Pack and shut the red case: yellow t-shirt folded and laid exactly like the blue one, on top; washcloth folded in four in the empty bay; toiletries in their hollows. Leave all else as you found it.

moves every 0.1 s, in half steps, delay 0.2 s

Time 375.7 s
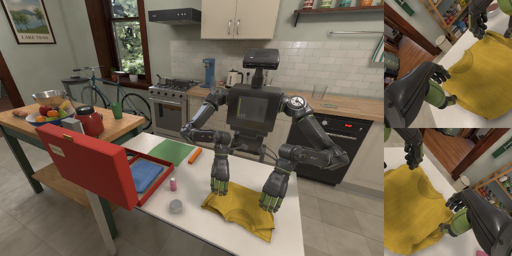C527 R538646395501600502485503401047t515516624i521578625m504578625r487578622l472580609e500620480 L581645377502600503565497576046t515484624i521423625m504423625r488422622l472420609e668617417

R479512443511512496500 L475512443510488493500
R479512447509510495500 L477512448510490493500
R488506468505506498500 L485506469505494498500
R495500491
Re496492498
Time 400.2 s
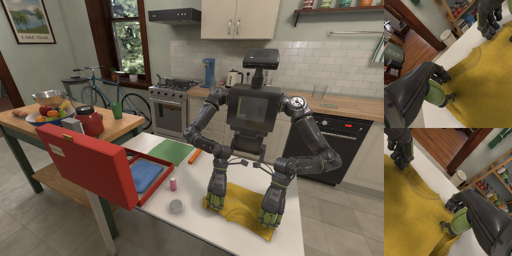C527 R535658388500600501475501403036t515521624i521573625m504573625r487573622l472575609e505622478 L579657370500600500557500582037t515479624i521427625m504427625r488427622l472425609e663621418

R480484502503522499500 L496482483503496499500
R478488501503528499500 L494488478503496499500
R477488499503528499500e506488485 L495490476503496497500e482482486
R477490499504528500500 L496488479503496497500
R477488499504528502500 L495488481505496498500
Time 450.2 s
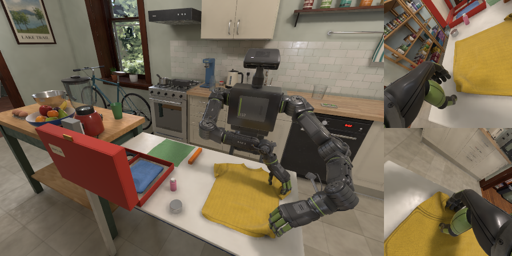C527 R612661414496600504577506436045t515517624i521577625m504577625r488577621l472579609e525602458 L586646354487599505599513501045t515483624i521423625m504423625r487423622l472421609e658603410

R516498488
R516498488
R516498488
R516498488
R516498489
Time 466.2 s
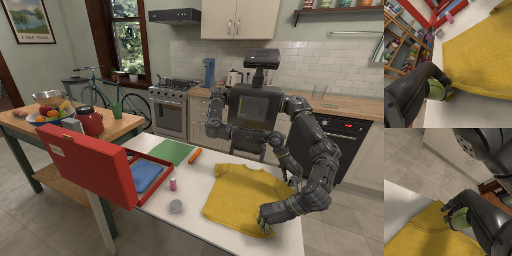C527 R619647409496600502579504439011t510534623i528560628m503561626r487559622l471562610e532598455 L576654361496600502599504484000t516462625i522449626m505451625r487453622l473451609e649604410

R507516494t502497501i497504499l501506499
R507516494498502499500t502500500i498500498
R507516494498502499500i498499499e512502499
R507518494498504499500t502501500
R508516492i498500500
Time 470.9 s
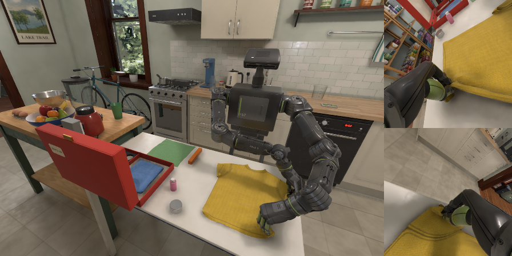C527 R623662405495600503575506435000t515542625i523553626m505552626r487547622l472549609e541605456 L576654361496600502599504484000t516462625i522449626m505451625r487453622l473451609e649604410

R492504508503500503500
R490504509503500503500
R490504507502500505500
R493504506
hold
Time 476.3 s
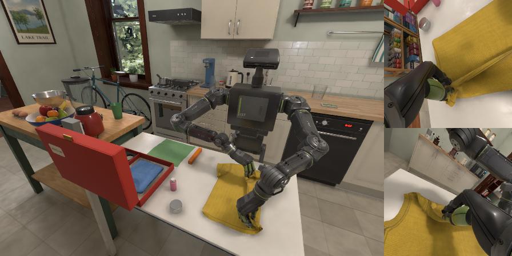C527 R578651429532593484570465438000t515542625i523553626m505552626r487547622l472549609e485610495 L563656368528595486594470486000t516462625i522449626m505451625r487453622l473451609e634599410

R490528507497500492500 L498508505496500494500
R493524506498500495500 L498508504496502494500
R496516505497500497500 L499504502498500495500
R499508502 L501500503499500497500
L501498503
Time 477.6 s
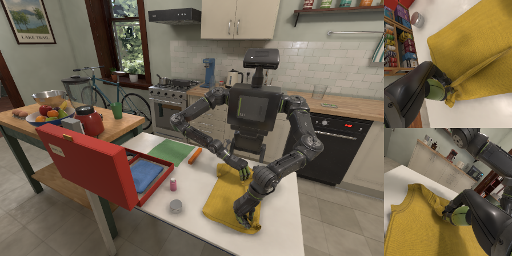C527 R575659430539590480568458440000t515542625i523553626m505552626r487547622l472549609e483612501 L562659368535592482592463487000t516462625i522449626m505451625r487453622l473451609e630599411

hold
R503496503503498508500t506541476i496475488m500489494r500503500l499502501 L500496496504502506500t505459477i497524488m500508495r500498500l499498500
R502496505506496516500t503519491i498492496m500502498r500508500l498510501 L500494491507504514500t502480491i499504498m500496499r499488501l498490501
R502498505506494520500t501490499i499512499m500516500r500518501l499521501 L499496493509504515500t500506499i500487501m500487500r499476502l499479501
R502500505508494521500t501479500i499518500m501520500r500520501l500523500 L497498497509504515500t499516500i500481500m500483500r499475501l501477500
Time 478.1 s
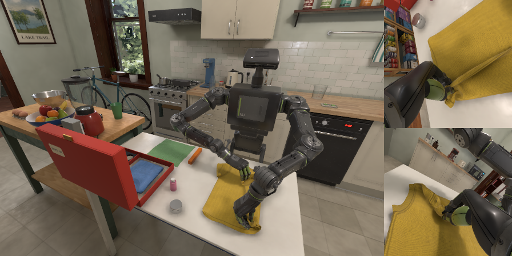C527 R576659430537591481569460440000t515542625i522553626m504552626r487547622l472549609e483612500 L562659368533593483593465486000t516463625i521449626m504451625r487452622l473451609e630599411

R501500503509494519500t501475500i498521499m500518500r501513499l502514499 L496498500509504515500t499521501i500479499m500481501r501486499l502485499
R498500504509494519500t500484500i499512499m500508500r500509499l502507499 L498498499508504512500t499514501i500488499m500488501r501496498l501493499
R498500504508494521500t500495500i500503499m500502500r500505499e508476466 L497498501508504512500t500505500i500496499
R500500504508494521500m500499500r500504500 L496500500507504514500m500499500
R501500503509494519500t500501500i500498500 L496500500507504514500t500499500m500501500
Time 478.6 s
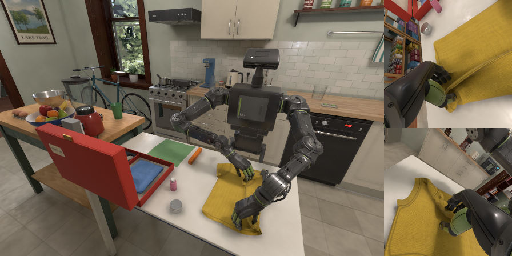C527 R574660431518598491579480442038t515520624i521574625m504574625r488570622l473574610e485608493 L560659366518598490596480480037t515479624i521427626m504427625r487427622l472426609e630601411

R498500504509494519500 L497498501508504512500
R498498504509494519500 L497496503508504512500
R497498503510494517500 L495496502508504512500
R490498509506496511500 L489498504505504509500
R485498515 L482498505
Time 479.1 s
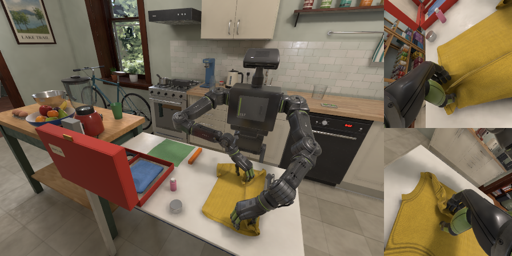C527 R573660432500600500584500446036t515521624i521572625m504573625r488573622l473575610e488602485 L558659366506600497597494475036t515479624i521427625m504428625r487427622l472425609e629602412

R481498518 L479498508
R481498518 L480496506
R484498517 L482498507
R485500515 L484498506
R485500515 L486498507
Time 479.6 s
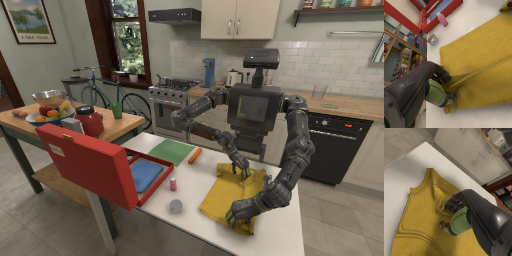C527 R568660436497600501585503447036t515521624i521572625m504573625r488573622l473575610e486600486 L553659367503600499596497473036t515479624i521427625m504428625r487427622l472425609e623601414

R485498515 L484496506
R486498516 L484496506
R485498515 L483496508
R485498515 L483498508
R485498515 L483498508
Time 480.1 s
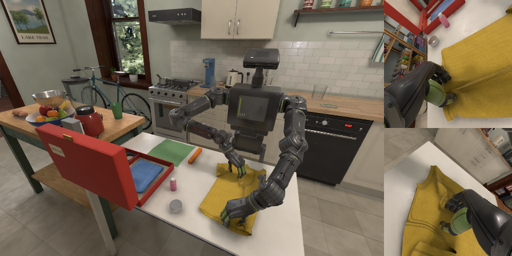C527 R564660439497600501585503447036t515521624i521572625m504573625r488573622l473575610e483600491 L548659368503600499596497474036t515479624i521427625m504428625r487427622l472425609e616599416

R485500515 L485496509e451472522
R485496515e489488515 L489494510e463476521
R488478512 L490478509e490490502
R492460508 L490460507e521498487
R493448506 L493446506e534496478
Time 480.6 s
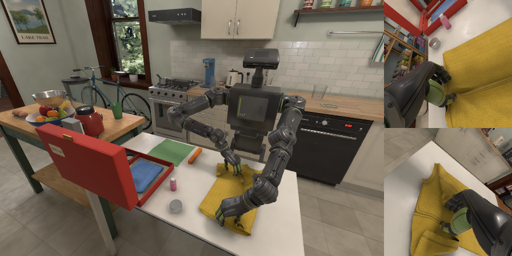C527 R559659443497600502585503447036t515521624i521572625m504573625r488573622l473575610e479598497 L543658369503600499596497474036t515479624i521427625m504428625r487427622l472425609e605593421

R493442506 L497442507e531488479
R496442505 L497438507
R501446503 L500444504
R501466503 L503464503
R502486501
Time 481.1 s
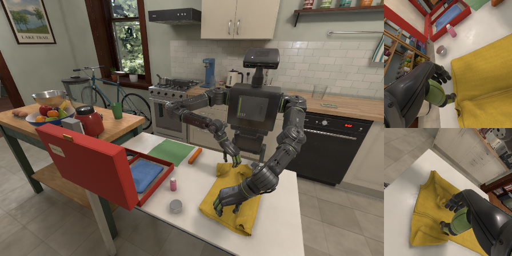C527 R557645444497600501584503447036t515521624i521572625m504573625r488573622l473575610e477590499 L540644370503600498596497473036t515479624i521427625m504428625r487427622l472425609e612591416

hold
hold
hold
hold
L505498504
L507498503
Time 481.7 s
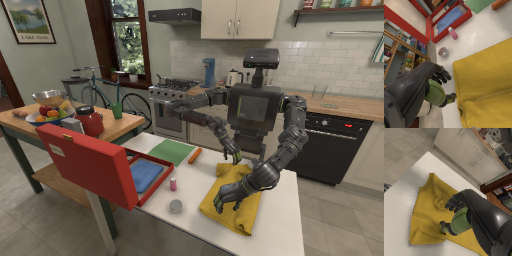C527 R557642444497600502584503447036t515521624i521572625m504573625r488573622l473575610e476588499 L541641370503600499596497473036t515479624i521427625m504428625r487427622l472425609e613590415

hold
hold
L503496503
hold
R490494502 L518494504
R467488501498504499500 L546492509
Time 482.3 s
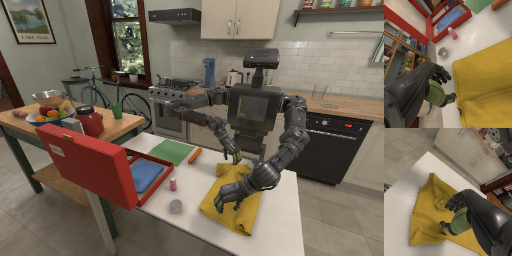C527 R557643444497600502584503447036t515521624i521572625m504573625r488573622l473575610e476588499 L541641370503600499596497473036t515479624i521427625m504428625r487427622l472425609e614590415

R452484499497506497500 L569492513501502503500
R448482499497506497500 L579490515e603518475
R445482500497506497500 L576488516501502503500e593508482
R444482499497506497500 L576490516503502503500
R444482499498506495500 L574490515503504503500
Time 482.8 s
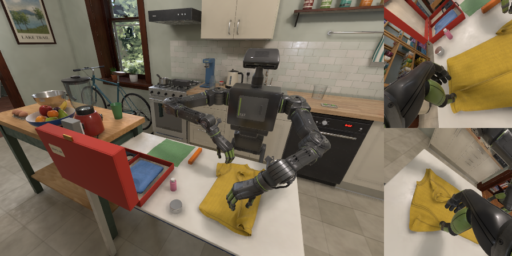C527 R546639444500600500582500443036t515521624i521572625m504573625r488573622l473575610e473587508 L555640373502600498596497473036t515479624i521427625m504428625r487427622l472425609e634595409

R444482499500506496500 L575490513
R449484487499506497500 L568494525
R456490461499506497500 L551498548501502498500
R462494442499504497500e504500471 L538502567
R465496435499504497500e506498461 L536504572499502497500
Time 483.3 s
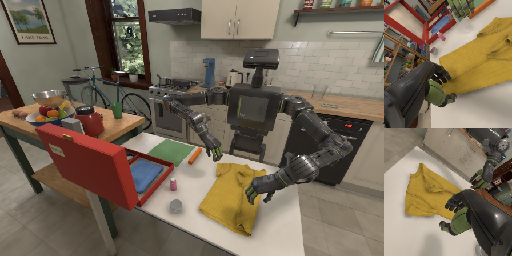C527 R531635441504600498579496439036t515521624i521572625m504573625r488573622l473575610e470585519 L574638379500600499596499471036t515479624i521427625m504428625r487427622l472425609e657597408

R465494435499506497500 L537504575499504497500
R467494435497506497500 L535504574499504497500
R465494435496506498500 L535502574
R464496436498506499500 L535502574500502496500e546492514
R469502436499506497500 L530508572
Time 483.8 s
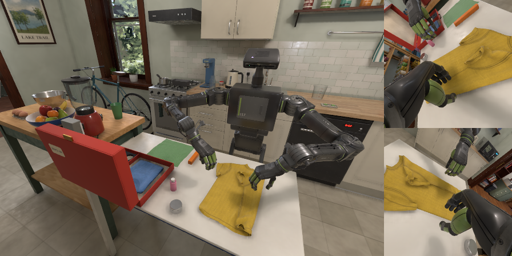C527 R522635423507600497576493435036t515521624i521572625m504573625r488573622l473575610e472586510 L583640398503600498595496468036t515479624i521427625m504428625r487427622l472425609e673599413

R476516431497506497500 L516518568
R484530427497506497500e527518444 L506526566
R486534426497506497500e532516437 L504528565
R486534426497506497500 L504528565
R484534427497504497500 L502530566
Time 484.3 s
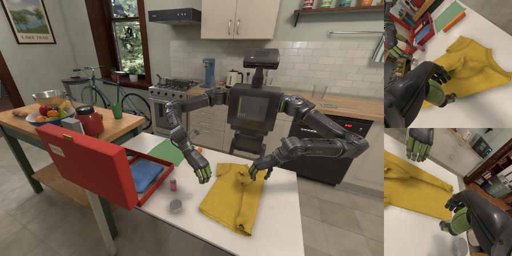C527 R515639404510599495572489431036t515521624i521572625m504573625r488573622l473575610e478589496 L589645417505600497594494468036t515479624i521427625m504428625r487427622l472425609e682600416

R488526442497504497500 L502524555
R495512472 L501510529
R498502495
hold
hold
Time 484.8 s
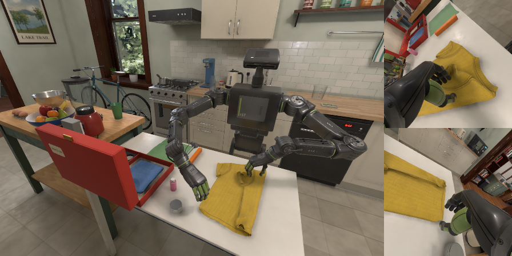C527 R513646390513599494570487429036t515521624i521572625m504573625r488573622l473575610e487595483 L589651429505600498594494468036t515479624i521427625m504428625r487427622l472425609e683603418

hold
hold
R499498502 L498498499
L498500499
hold
hold
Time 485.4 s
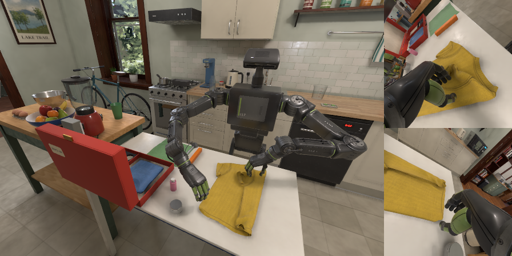C527 R512646390513599494570487429036t515521624i521572625m504573625r488573622l473575610e487595483 L589651429505600498594494468036t515479624i521427625m504428625r487427622l472425609e683603418

hold
L499506502
L498514504
L496518505
L496518505
L496518505
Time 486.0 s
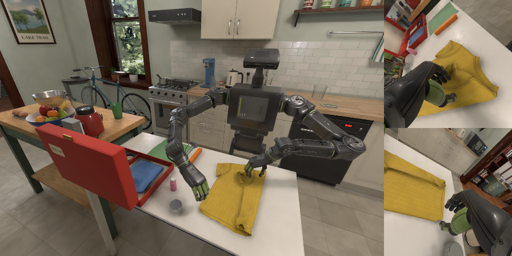C527 R512646390513599494570487429036t515521624i521572625m504573625r488573622l473575610e487595483 L588653429505600498594494468036t515479624i521427625m504428625r487427622l472425609e683604418

L496518505
L490510509
L482502512
L479500513
L478498515
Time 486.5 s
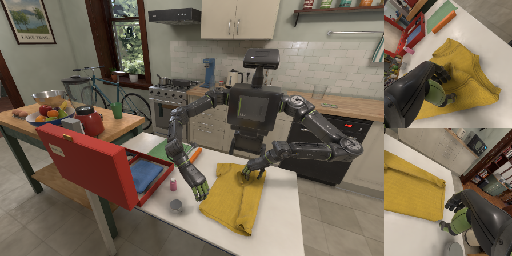C527 R512646390513599494570487429036t515521624i521572625m504573625r488573622l473575610e487595483 L587657430505600498594494468036t515479624i521427625m504428625r487427622l472425609e681607419

L477498514499502502500
L477498512
L478498515
L478498515
L478498515
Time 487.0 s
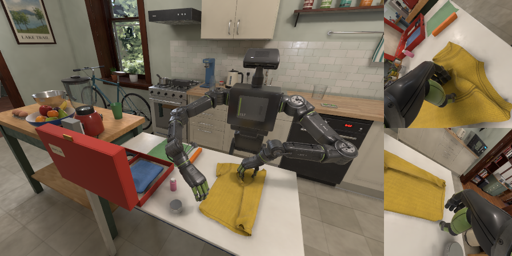C527 R512646390513599494569487429036t515521624i521572625m504573625r488573622l473575610e487595483 L580658433505600497594495467036t515479624i521427625m504428625r487427622l472425609e675610417

L479500513
L479500513
L479498513
L478498515500496500500
L477500514500494500500
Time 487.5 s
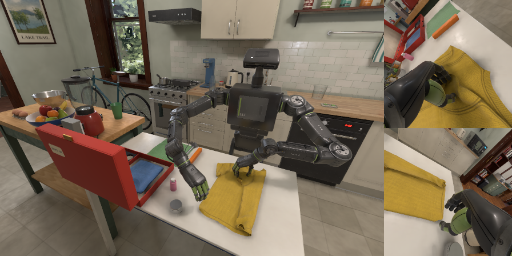C527 R512646390513599494570487429036t515521624i521572625m504573625r488573622l473575610e487595483 L574658436505600497594495467036t515479624i521427625m504428625r487427622l472425609e668612416

L478502515500494500500
L478502515500492500500
L478500515500492500500
L478500515499494502500
L478500515499494502500e477504499
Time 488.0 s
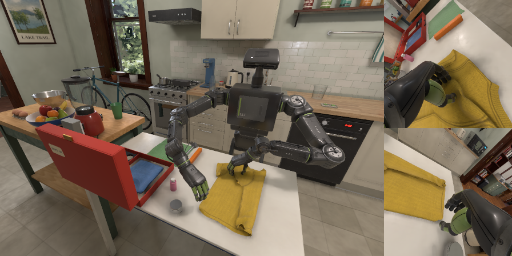C527 R512646390513599494569487429036t515521624i521572625m504573625r488573622l473575610e487595483 L568658439505600498596494472036t515479624i521427625m504428625r487427622l472425609e661615416

L479500513500494500500
L478498510500496500500
L480500506
L487498505
hold
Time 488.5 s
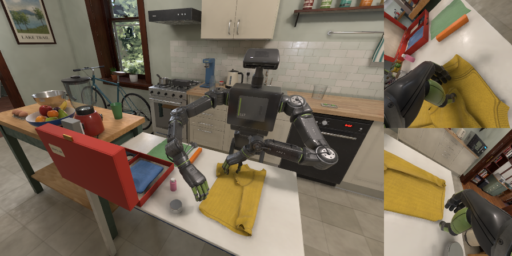C527 R512646390513599494569486429036t515521624i521572625m504573625r488573622l473575610e487595483 L562659442505600498597495477036t515479624i521427625m504428625r487427622l472425609e654616416

hold
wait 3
L504498502
hold
hold
hold
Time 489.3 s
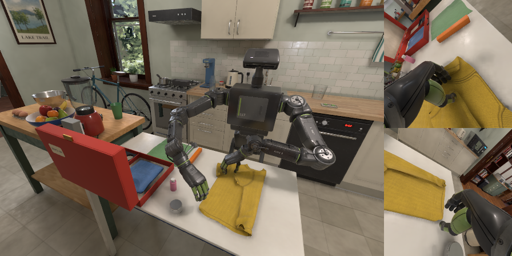C527 R512646390513599494569486429036t515521624i521572625m504573625r488573622l473575610e487595483 L560659443505600498597495477036t515479624i521427625m504428625r487427622l472425609e653617416

hold
L492498503
L482498507
L477498507
L477498507
L477498507
